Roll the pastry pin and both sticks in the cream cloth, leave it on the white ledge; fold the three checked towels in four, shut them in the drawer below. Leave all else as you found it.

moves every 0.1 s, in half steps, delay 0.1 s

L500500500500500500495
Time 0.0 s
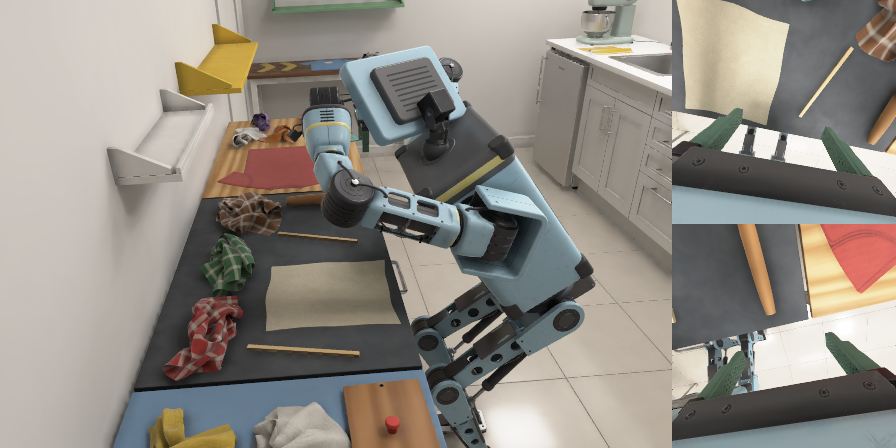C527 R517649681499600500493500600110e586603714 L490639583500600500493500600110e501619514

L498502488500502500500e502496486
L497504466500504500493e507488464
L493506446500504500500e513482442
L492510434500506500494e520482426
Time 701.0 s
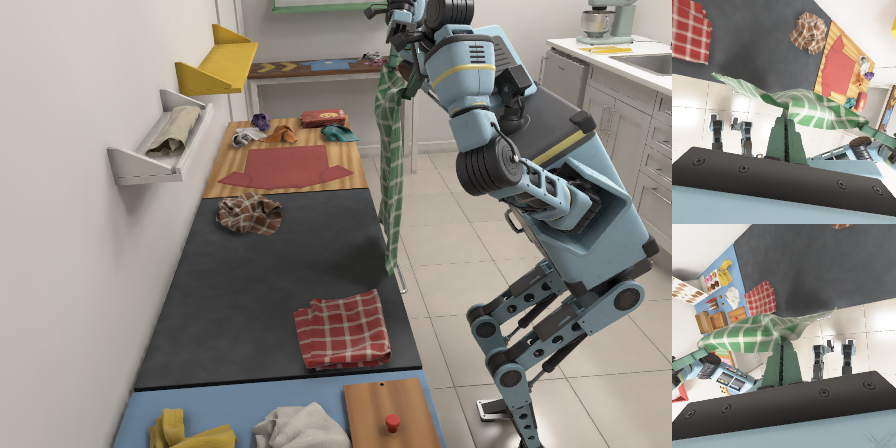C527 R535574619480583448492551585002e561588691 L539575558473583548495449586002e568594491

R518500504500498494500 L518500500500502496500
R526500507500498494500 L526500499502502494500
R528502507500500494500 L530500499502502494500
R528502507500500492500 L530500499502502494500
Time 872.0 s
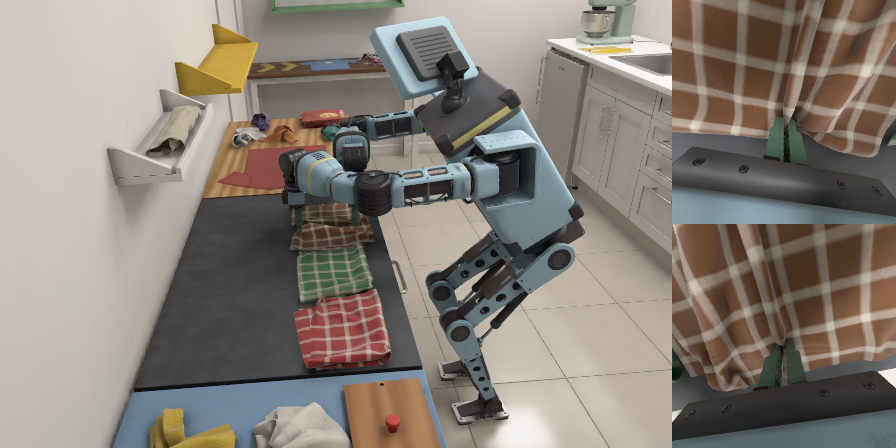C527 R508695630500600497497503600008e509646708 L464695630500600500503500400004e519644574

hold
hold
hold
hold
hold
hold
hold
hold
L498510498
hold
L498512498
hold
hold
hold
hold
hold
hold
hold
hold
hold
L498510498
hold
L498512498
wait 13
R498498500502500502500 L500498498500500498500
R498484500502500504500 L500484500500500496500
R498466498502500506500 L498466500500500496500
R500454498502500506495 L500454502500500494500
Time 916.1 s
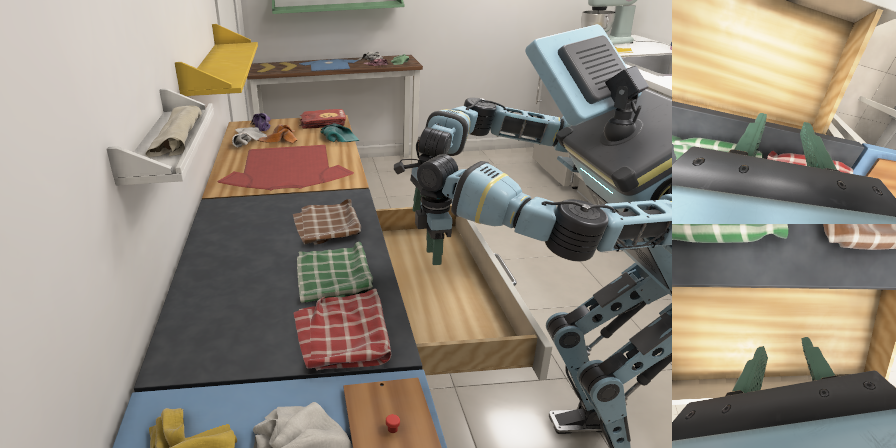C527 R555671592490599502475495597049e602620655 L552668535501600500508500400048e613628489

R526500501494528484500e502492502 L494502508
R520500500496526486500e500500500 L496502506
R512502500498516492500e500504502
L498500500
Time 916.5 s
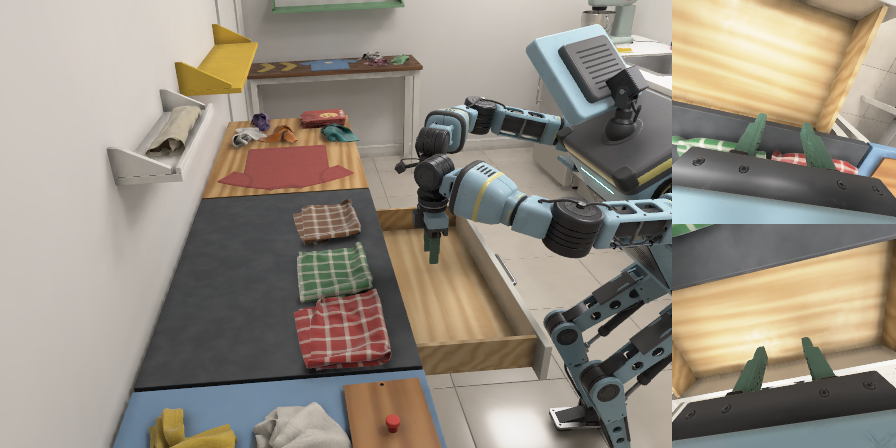C527 R559671592500600500493500600049e602619656 L551669537500600500507500400048e612628491

hold
L500498500
hold
B503497500
B508493500
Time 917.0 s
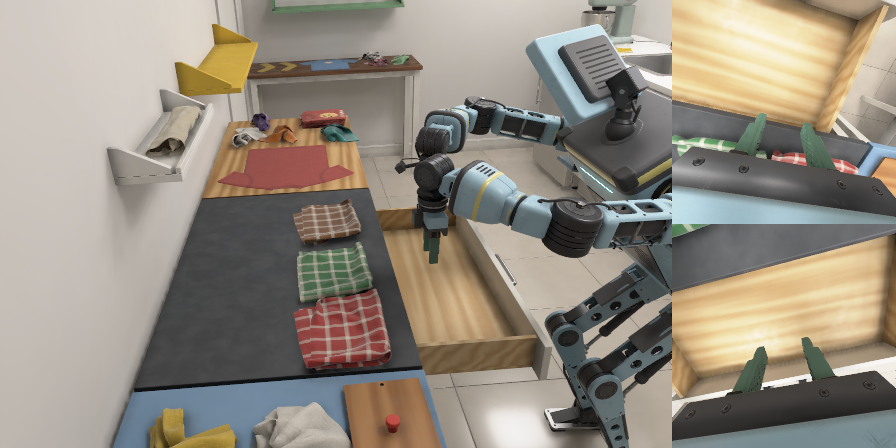C527 R559671593500600501493499600049e601620656 L551668537500600500508500400048e612628492

B514488500
L496502502500502500500 B520483500
B525479500
B529476501
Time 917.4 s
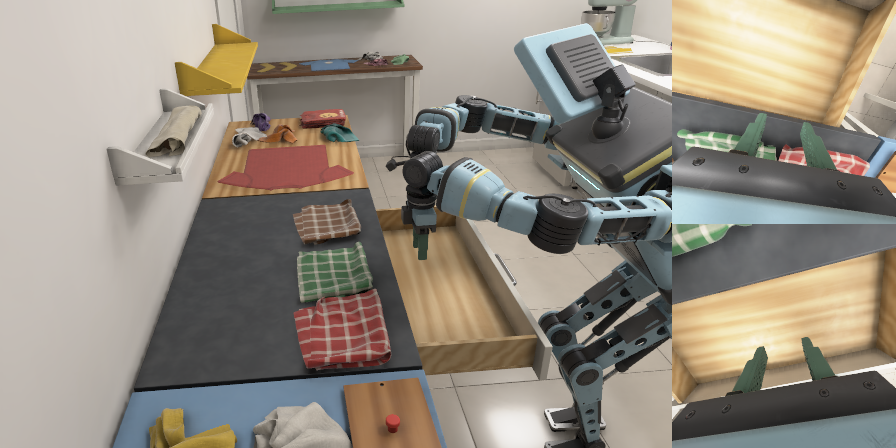C527 R549671600500600501493499600049e593619662 L540668545500600500507500400048e603628498

B533472501
B537469500
B540467500
B542465500
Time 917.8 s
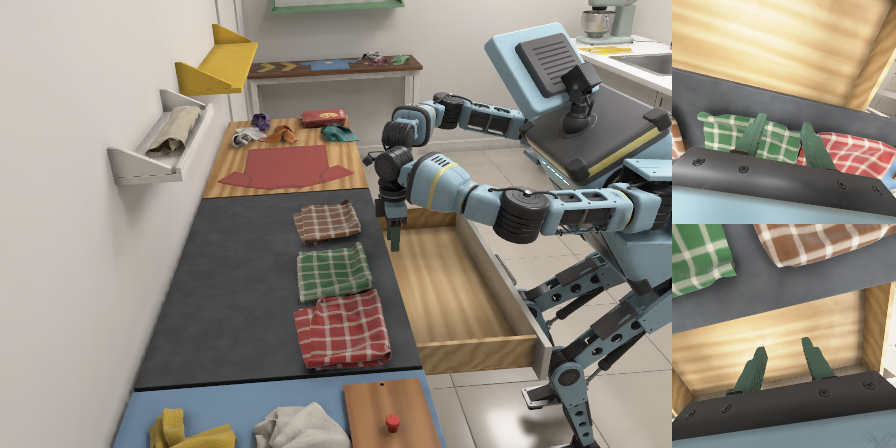C527 R531671613500600500493500600049e576619674 L522668557500600500507500400048e586628510

B542464501
B542464501
B542464500
B541465500
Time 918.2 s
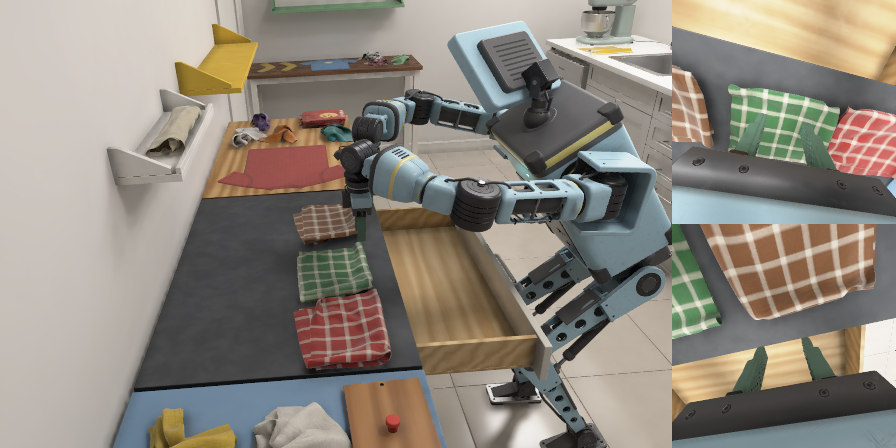C527 R513671626500600500492500600049e555619689 L505668570500600500507500400048e566628524

B539467500
B536470500
B533473501
B529476501
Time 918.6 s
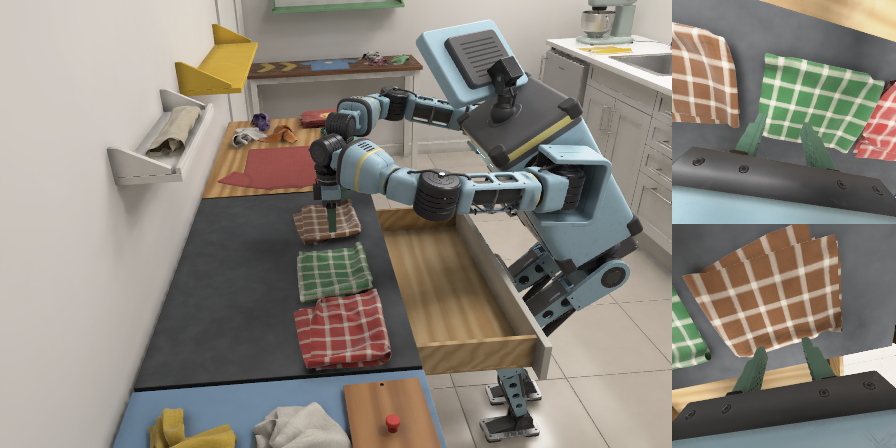C527 R495671638500600500492500600049e538620701 L487669582500600500507500400048e549628537

B524479500
B519483500
B514488500
B508494500
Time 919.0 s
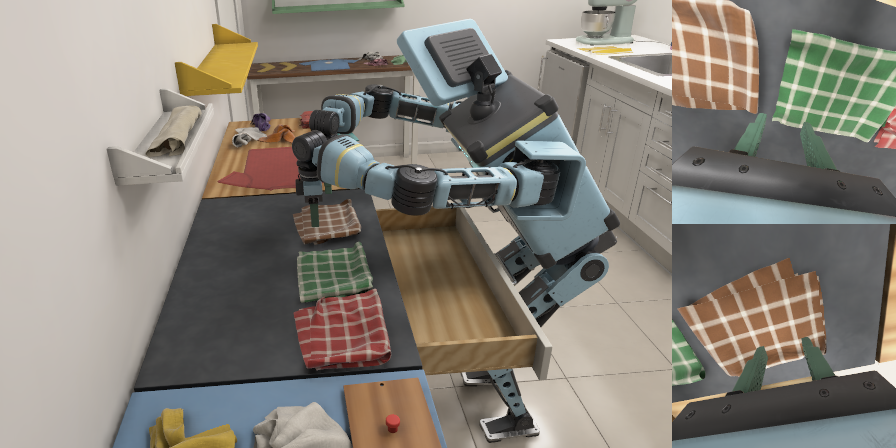C527 R486671645500600500492500600049e528620708 L478669589500600500507500400048e539628544

hold
R502498498500500500500
hold
hold
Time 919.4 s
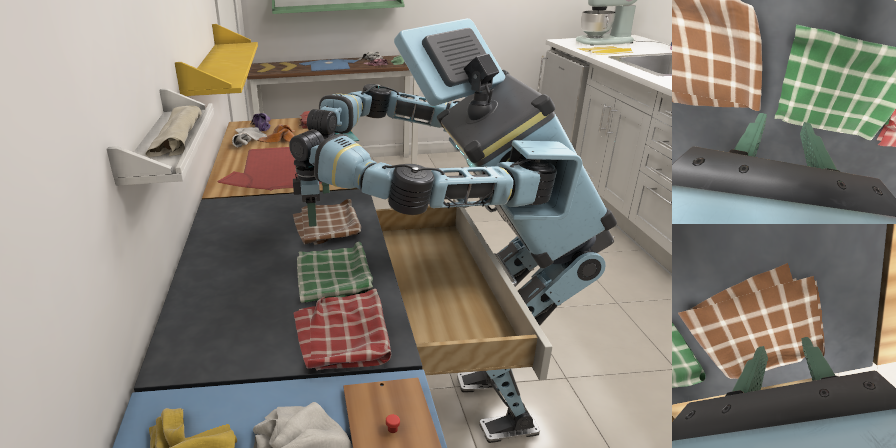C527 R486671645500600500492500600049e528620708 L477668589500600500507500400048e539628544

hold
hold
hold
R508504484500500506503 L500504506500500498503
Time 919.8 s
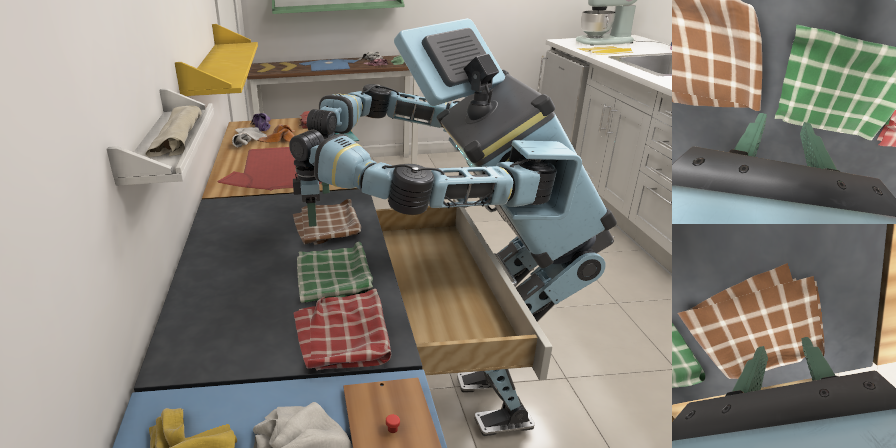C527 R485671645500600500492500600049e528620708 L477668589500600500507500400048e539628544

R517508468500500510500 L498510514
R527510453498500512500 L495514522500500498500
R533512445498500512500 L493516526500500498500
R538516435500500512500 L493520530500500496500
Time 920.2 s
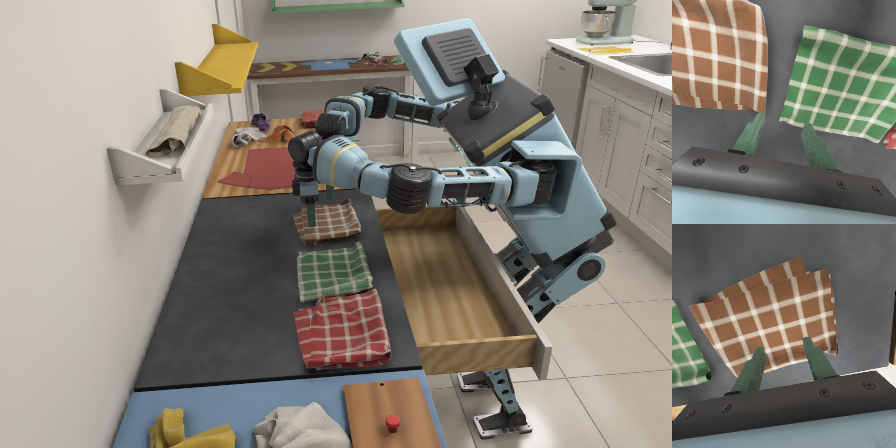C527 R491673636492600499492500600052e527620705 L476671594502600500507500400051e537629549

R542516431500500512500e497492456 L493522532
R542516429498500512500e499490456 L493522532500500498500
R542514431498500512500 L495520530500500498500
R538516437498500510500 L495518528500500498500
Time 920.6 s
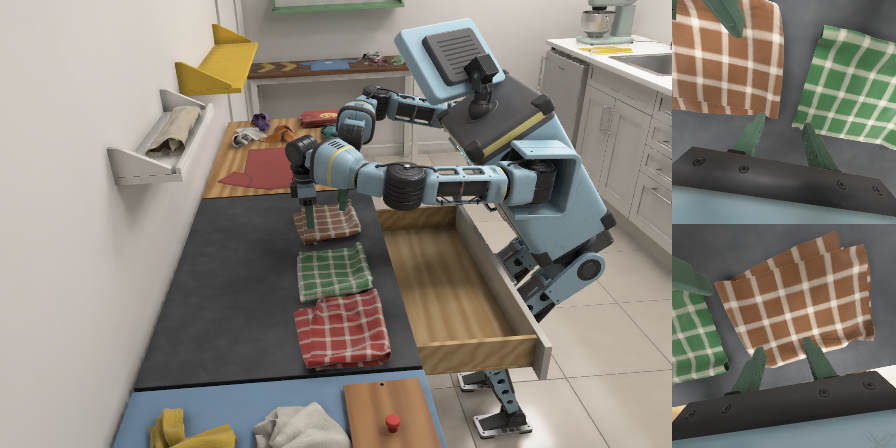C527 R500676620483599499493500600052e527618695 L475676601504600500507500400051e536631556

R533514443498500512503 L495518524500500496503
R525508455500500512500 L496512520
R517506468500500510500 L498508516500500498500
R508504484498500506500 L498504508
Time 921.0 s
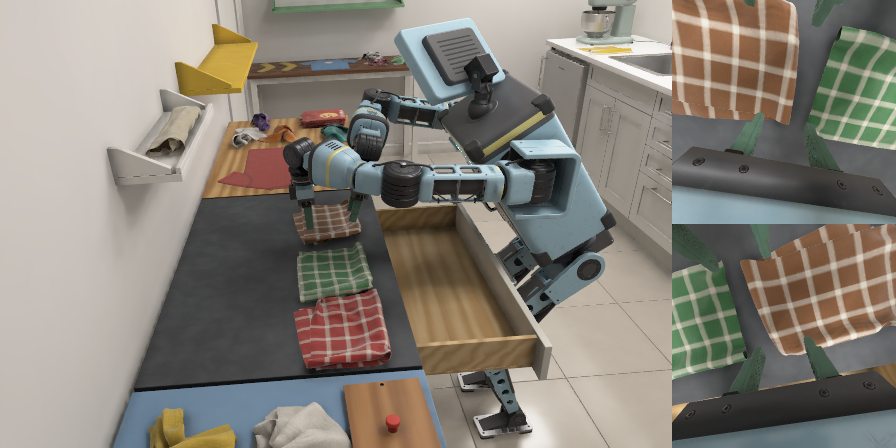C527 R506679610475597499493500600055e527618686 L474679605507600500507500400054e535632563

hold
hold
hold
hold
hold
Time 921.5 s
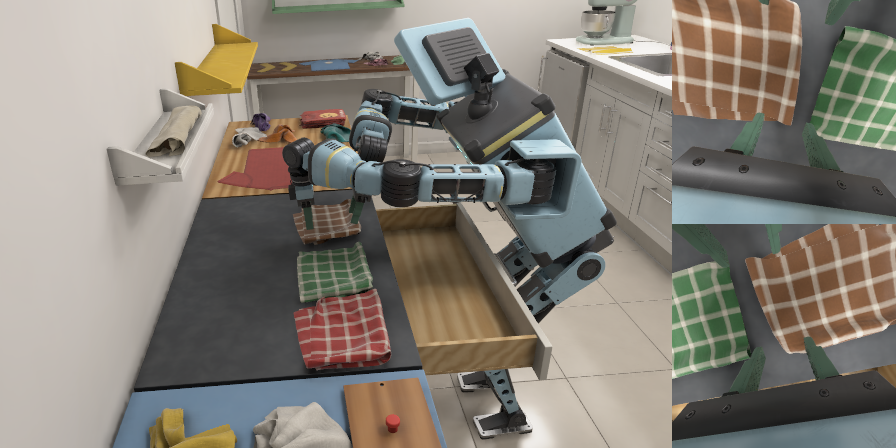C527 R506679609474597498493500600055e527619686 L474679605507600500507500400054e535632563

R500510504504500500503 L508510504504500500503
R500520508508500502505 L518522508510500500505
R500528508508500502500e500504490 L518530506510500500500
R500530506506500500500e500504490 L512530506508500500500
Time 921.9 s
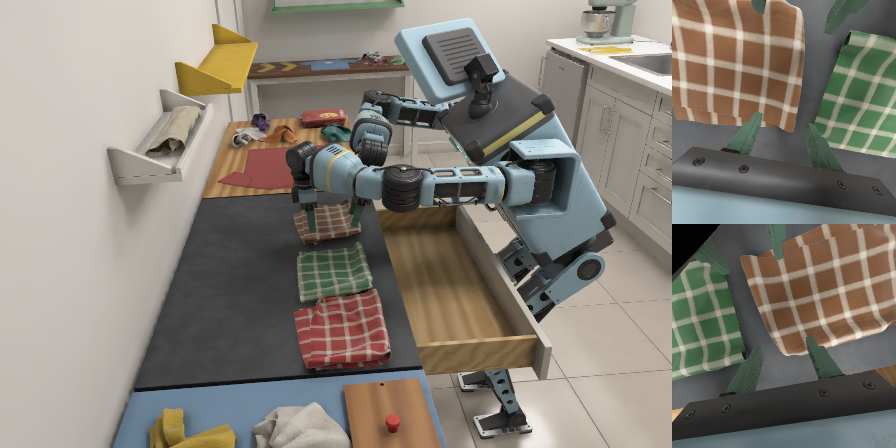C527 R506683611473596502493496600060e527619685 L477683606507600505507505400059e535636558

R500528504504500500500 L506530506
R500526502 L502530502
R500526502 L500530500
R500524502 L500526500
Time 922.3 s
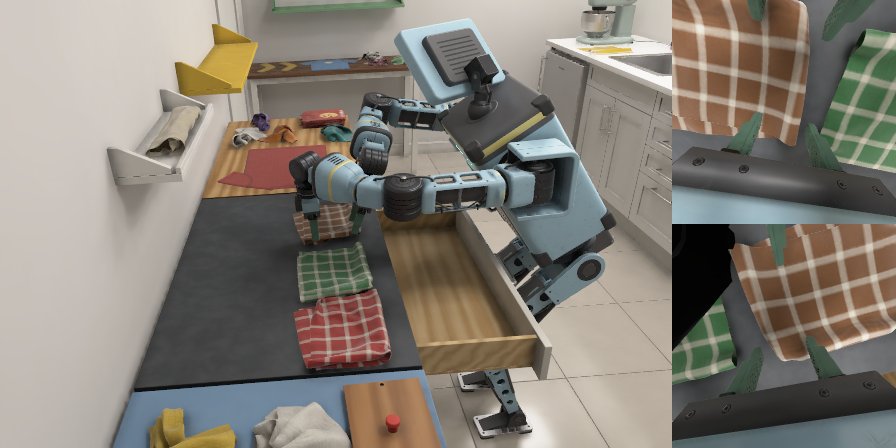C527 R506689611473596504493494600060e527622684 L477690607507600507507507400059e536639556

R500520502 L500520502
R498514500 L500514502
R498508500 L500508500
hold
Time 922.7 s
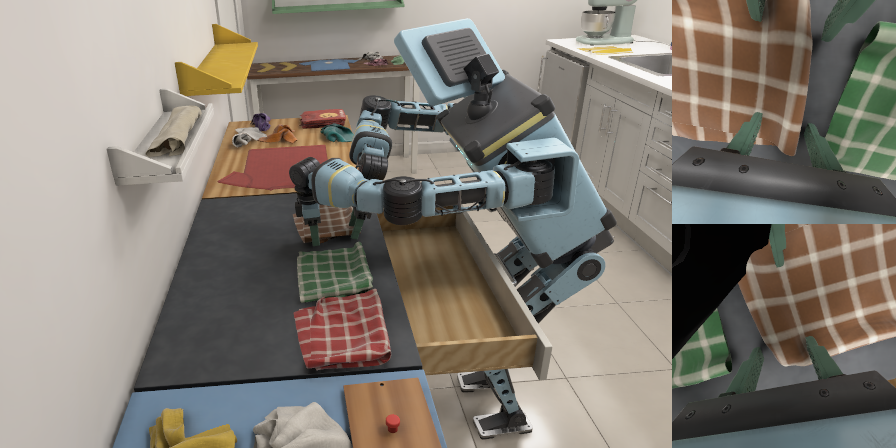C527 R506692611474596504493494600060e526624684 L477693607507600507507507400059e536641556

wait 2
R500502500
R500504500 L500504500
R498506500 L500508502
R498508500 L502510502
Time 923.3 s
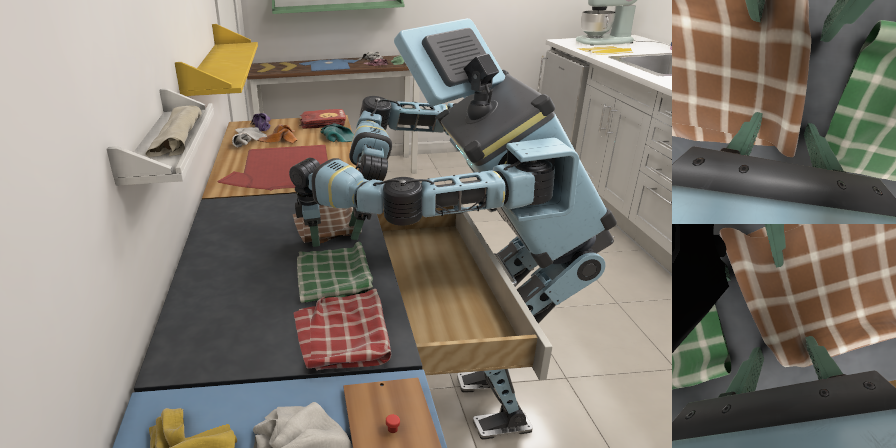C527 R506693611474596504493494600060e526624684 L477694607507600507507507400059e536642556

R498508500 L502508500
R498506500 L500508500
R498506500 L500510500
R498508500
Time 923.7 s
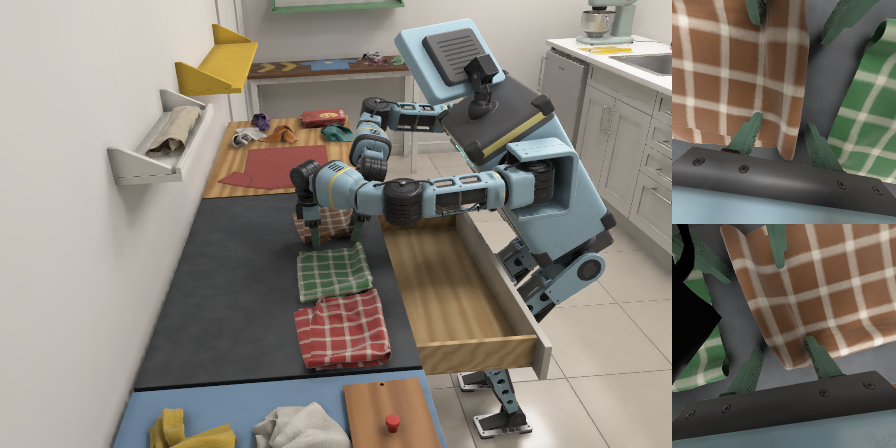C527 R506694611473596504493494600060e526625684 L478695608506600507507507400059e536642556

hold
hold
R498506500500500500496 L500508500502502498496
R498508500 L500510500
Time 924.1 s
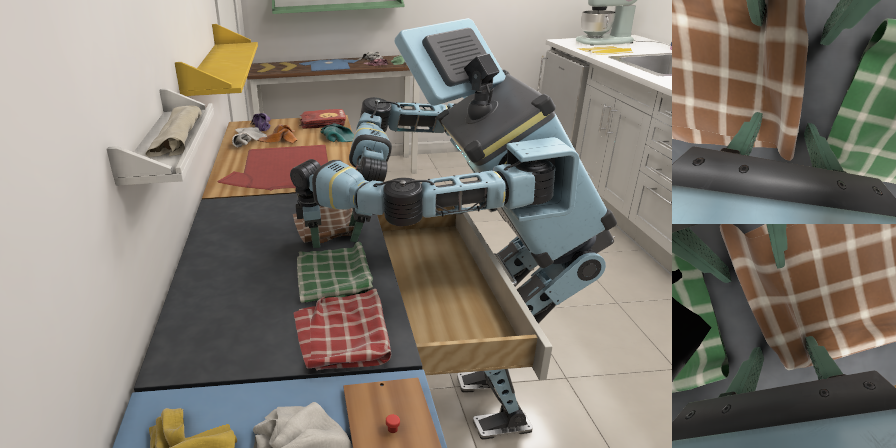C527 R506695611473596503493495600056e526626684 L478695607507600507507507400055e536642556

R498508502502500500500
L500510500500500500500
R498508502502500500495 L500510500500500500495
hold
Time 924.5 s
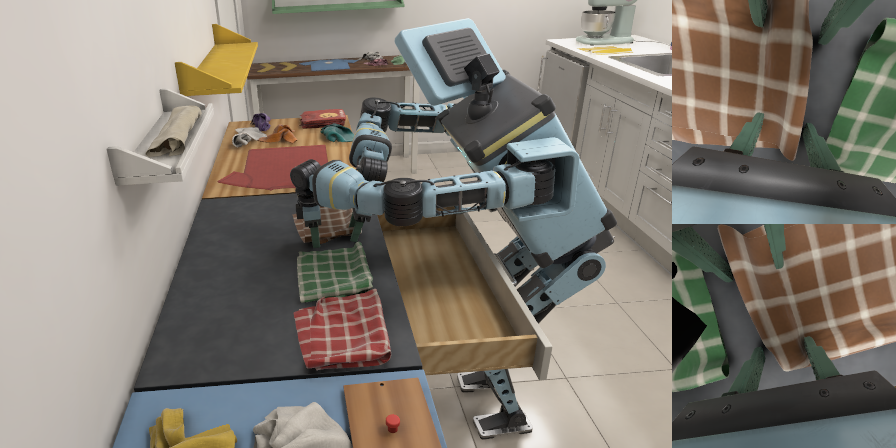C527 R506695611473596503493495600051e526626684 L478695607506600507507507400050e536642556

R496508502
L500512500
R496508502502500500495 L500512500502500498495
hold
L500510502
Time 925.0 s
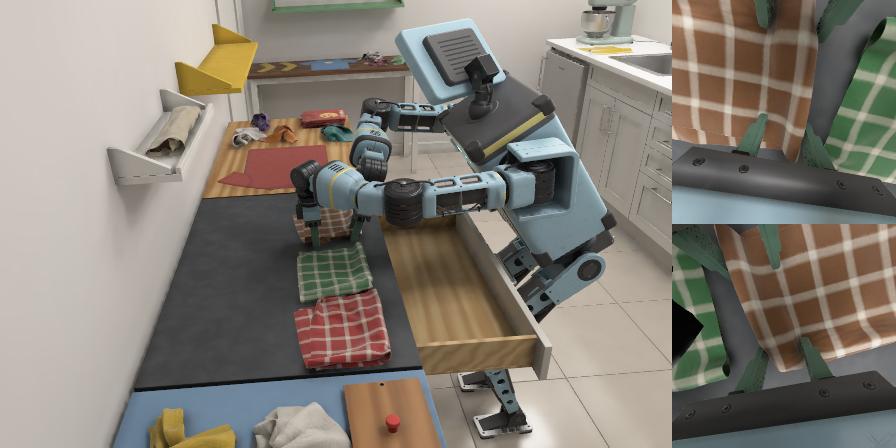C527 R506695611473596503493495600046e526626684 L478695607506600508507507401046e536642556

hold
R496508504502500500496 L500510502500500498496
hold
R496508504502502500497 L502510500500500500497
hold
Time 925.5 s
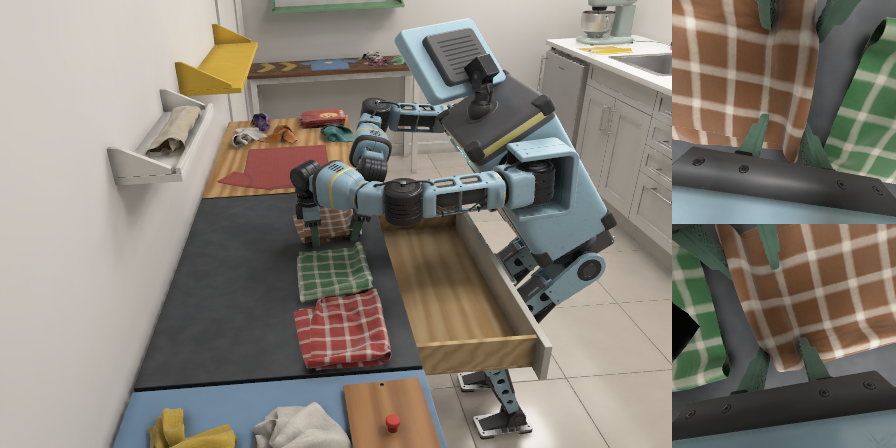C527 R506695611473596503492495600039e526626684 L478695608506599508507507401039e536642556

R496510504502500500497 L500512500500500498497
hold
R498508502
hold
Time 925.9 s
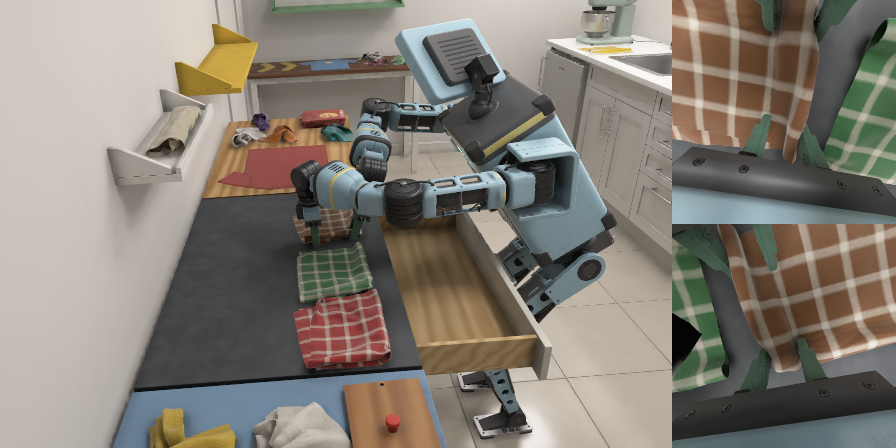C527 R506695611473596503493495600037e526626684 L478695608506599508507508401036e536642556

R498510502502500500496 L500510500498500498496
hold
R498510502500500498497
R498508502 L500512498
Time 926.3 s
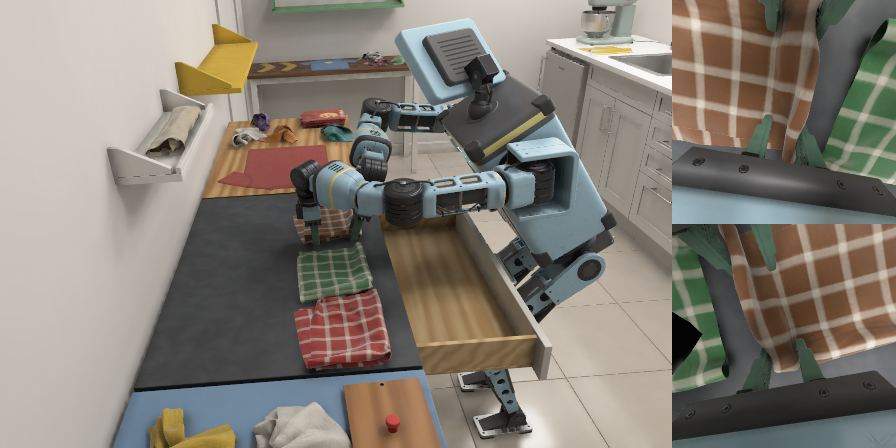C527 R506695611473596503493495600030e526626684 L478695608506599508507508401033e536642556

R498508502
L500512498498500500497
R498510502 L500510498498500500509
L500512498498500498500
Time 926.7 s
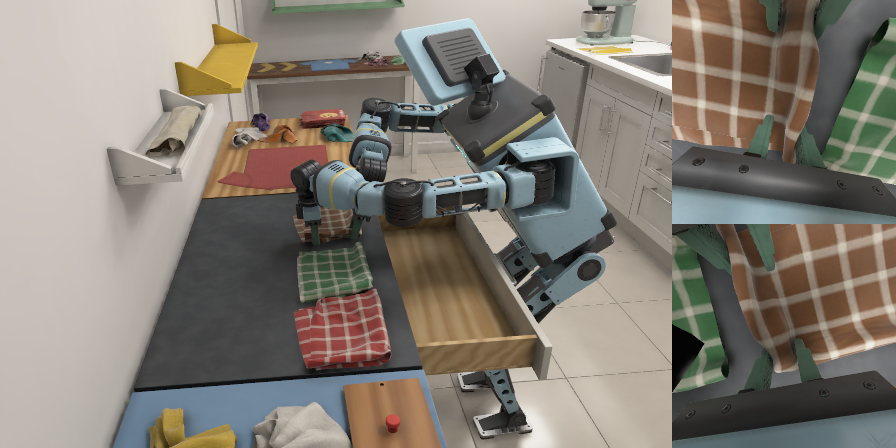C527 R506695611474596503493495600030e526626684 L478695608506600508507508401032e536642556

R498510502500500500497 L500512498498500498496
hold
hold
R498508500
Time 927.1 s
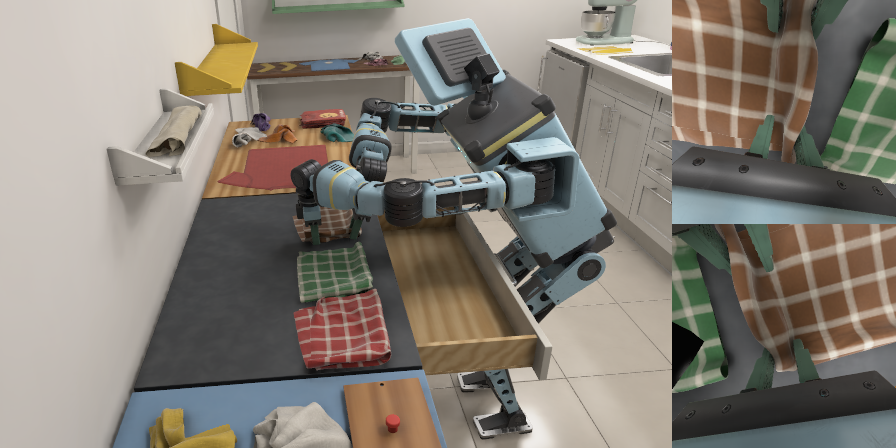C527 R505695612473596503493494600027e526626684 L478695608506600508507508401028e536642556

R498508500500500500496 L500510498500500498495
R498510500
L500512496498500498500
hold
R498508500500500498494 L500512496498500498495
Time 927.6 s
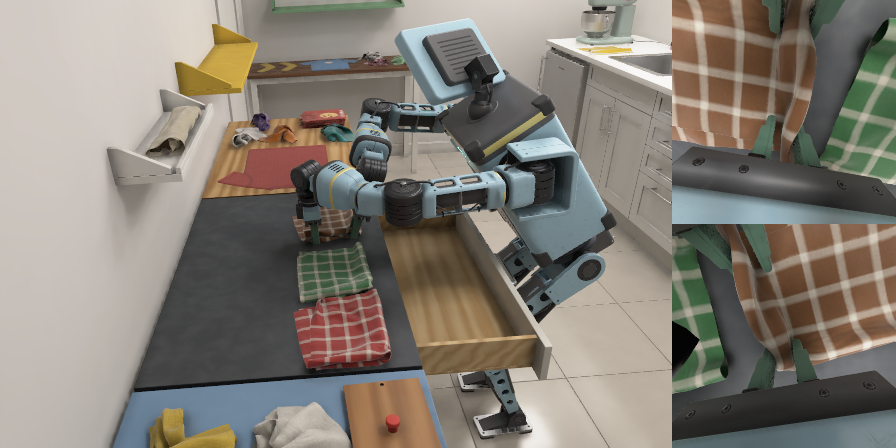C527 R505695612473596504493494600024e526626684 L478695608506599508507508401024e536642556

hold
hold
R500510500
R498510500500500500495 L500512496498500498494
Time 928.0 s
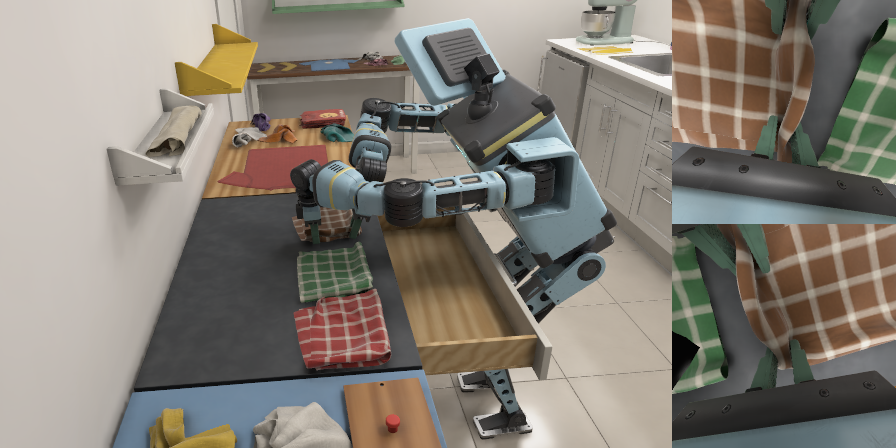C527 R505695612474596504493494600019e526626684 L478694608506599509507508401019e536642556

hold
hold
R500510500
R500510500498500500494 L500512498498500498495
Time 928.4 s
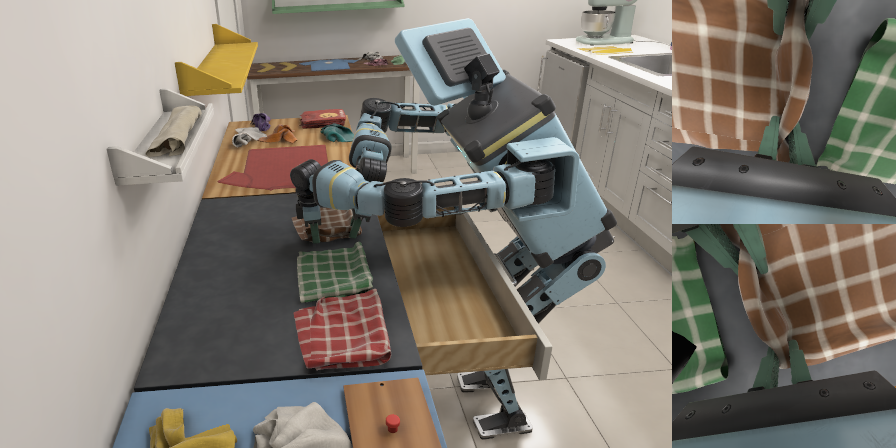C527 R505695612473596504493494600015e526626684 L478694608506599509506508401014e536642556

hold
L500512496
R498510500
R498510500500500498493 L500510496498500500497
L500512498498500500497
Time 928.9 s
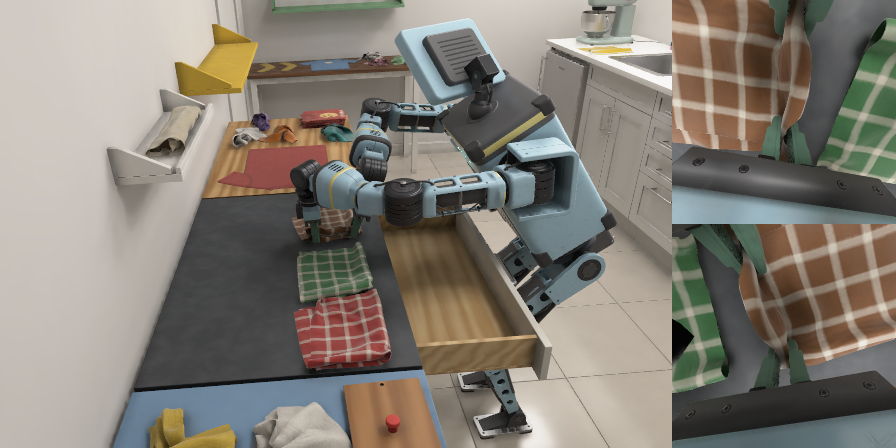C527 R505695611473596503493495600011e526626684 L478694608506599508506508401006e536642556

R500510500500500500496
hold
R500510500500500498494
L500510498
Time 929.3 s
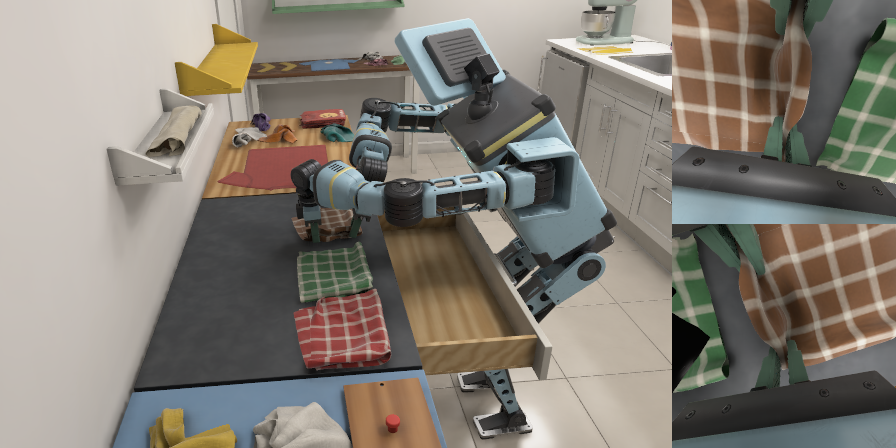C527 R505694611473596503493495600010e526626684 L478694608506600508506508400006e536642556

R498510502500500500495
R500510502500500500495 L500512498
R500510502500500498495
hold
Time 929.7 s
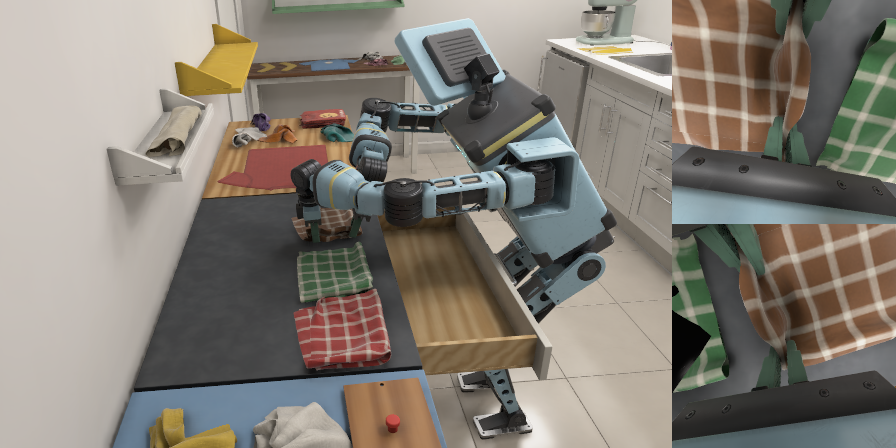C527 R505694611473596503493495600009e526626684 L478694608506600508506508400006e536642556

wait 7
L500510498
hold
L500512498
hold
R500508500
R498510500
hold
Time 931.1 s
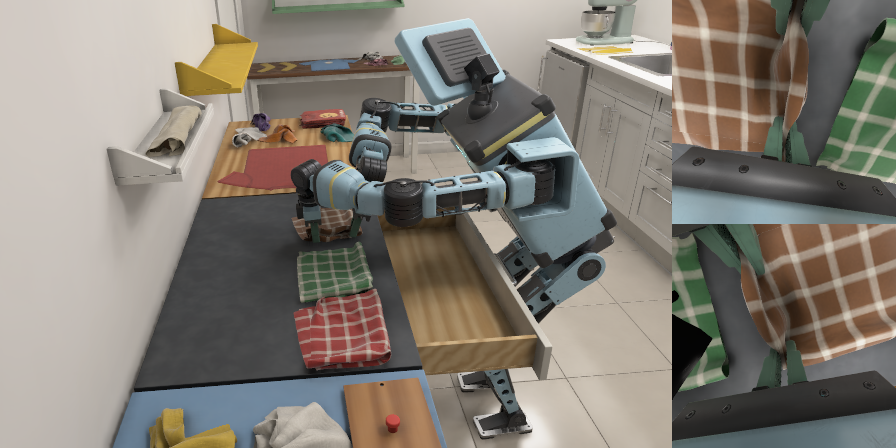C527 R505694611474596503493495600004e526626684 L478694608506600508506508400006e536642556

hold
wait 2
R500510500500500500490
hold
hold
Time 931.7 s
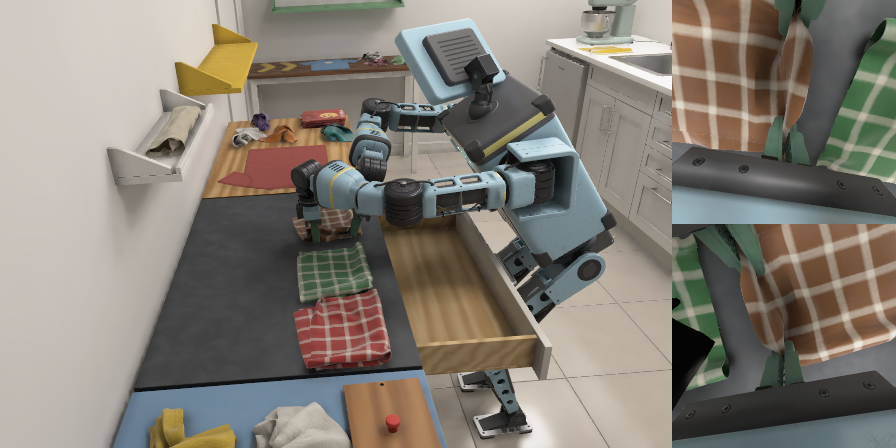C527 R505694611473596503493495600004e526626684 L478694608506600508506508400006e536642556

hold
hold
hold
hold
R500508500
hold
R498510500 L500510498
hold
hold
L500512498
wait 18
R500498504 L500500502498498496500
R500486508498498498500 L500488506496496494500
R500470512498498496500 L502472510496496496495
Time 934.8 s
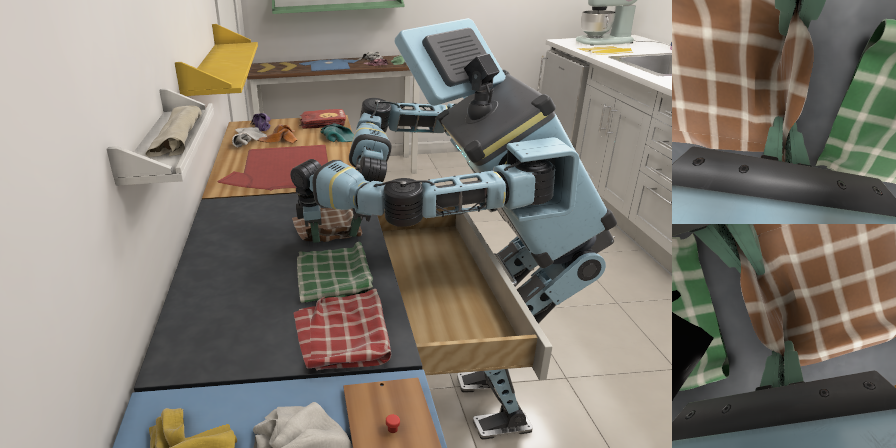C527 R505694612474596503492495600004e526625686 L478694608507599507507507400005e535641558

R504458514498498496500 L502458514496496498500
R504452514498496498500 L502452516496496496500
R502454516498496496500 L502452516496496496500
R500454514496498496500 L502454514496496496500
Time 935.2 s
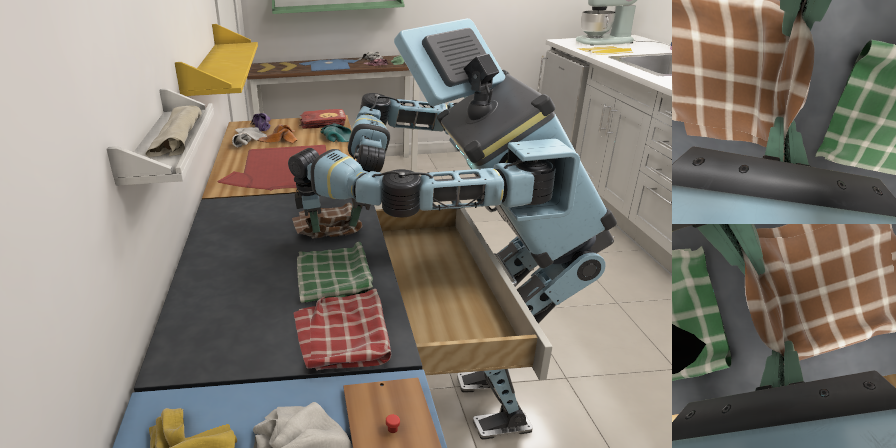C527 R506684615476597501489497599004e526621691 L478685611510599504511503401003e535636563

R502460512496498496500e504478518 L502460512496496496500
R502468510498498498500e506476516 L502468510496496496500
R500476506498498498500e504486514 L502476508
R500488504 L500488504498498498500
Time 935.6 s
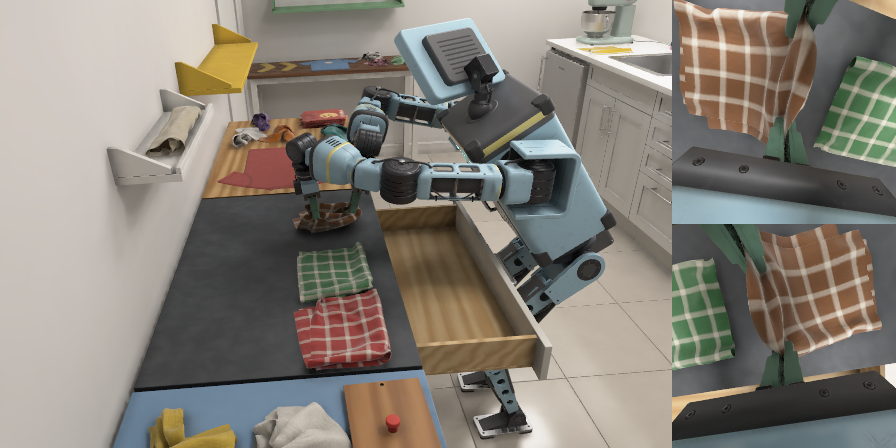C527 R506676618478598498488499599004e527617695 L479677614513599502513500401003e535632568

hold
hold
hold
hold
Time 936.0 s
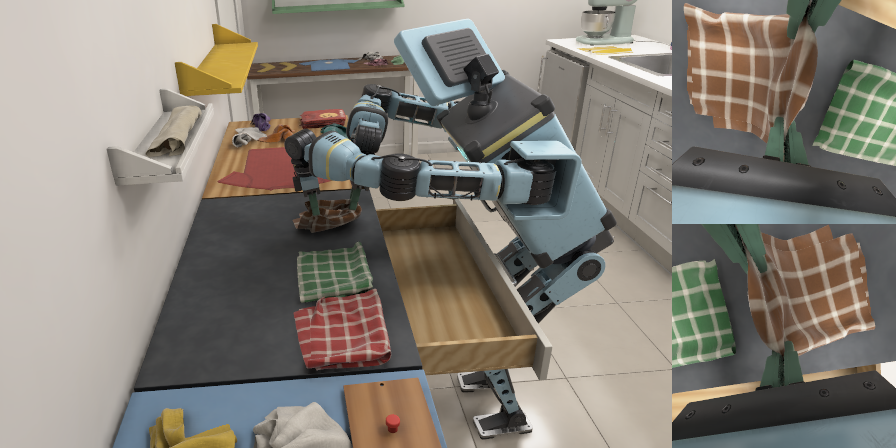C527 R506675618478598498488500599004e527617695 L479675614513599501514500401003e535631569

R504486504500496500500 L502486504500498500500
R506468508500494498500 L504468508500496500500
R508454510500494498500 L506454512500494500500
R508450512500494498500 L506448514500492500500
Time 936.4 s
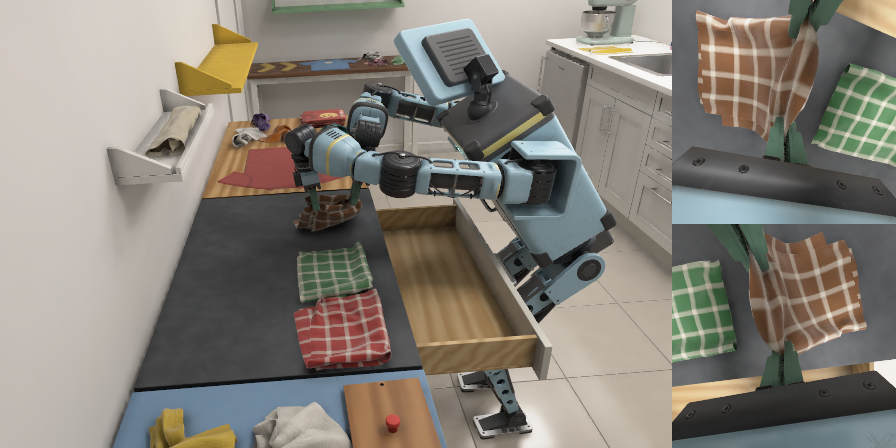C527 R507669619479598497484500599004e528614697 L480669615513599502516500401003e535628571

R508444514500492498500 L506444512500492500500
R508440516500494498500 L506440514500494500500
R508438516500494500500e512470518 L508438514500494500500
R508438518500494500500e513468520 L508438514500494500500
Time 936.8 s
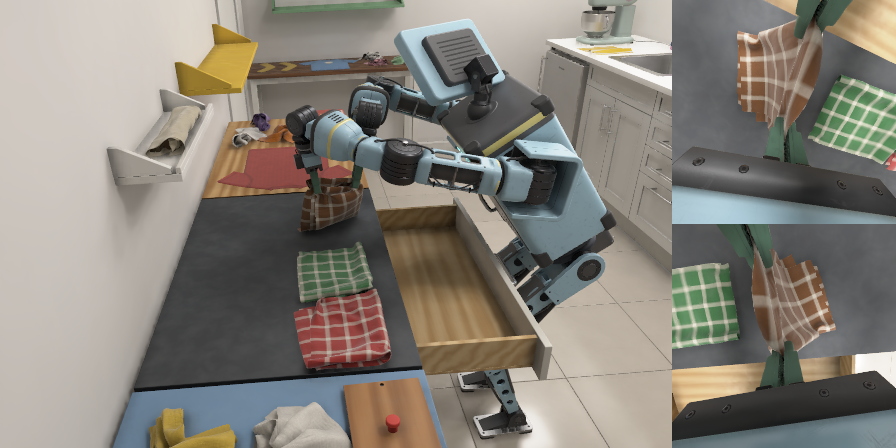C527 R509654623480598496478500598004e530608701 L481654619513599503522500402003e537620575

R508442518500494498500e512474518 L508442512500494500500
R506448518500492498500e512476516 L508448510500494500500
R504456518500492498500 L508456506500494500500
R504462518500492498500 L508462506500492498500
